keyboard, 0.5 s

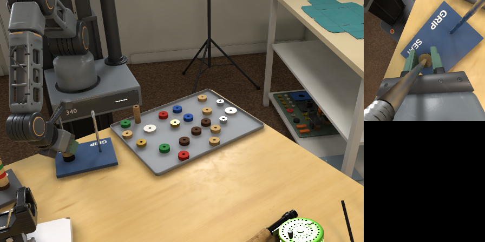R -353 673 922, 24 76 60, 93 0 -37, 29. Base. Camera 729, -2 55 84, 100 4 0

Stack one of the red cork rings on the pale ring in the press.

> f1 z13
